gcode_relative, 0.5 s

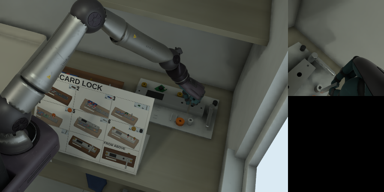R 581 -383 937, 0 0 -100, 30 -95 0, 0, tips 15 37 124, 16 55 126, 6 45 63, -10 42 56, -22 42 51. Base. Camera -358 -563 1938, 63 26 -73, 46 -88 9

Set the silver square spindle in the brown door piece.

G91 G1 X-12.1 Y99.8 Z12.3 A0.2 B-0.1 C31.6 S0.0
M100 (ring) 0.4 1.7 0.2
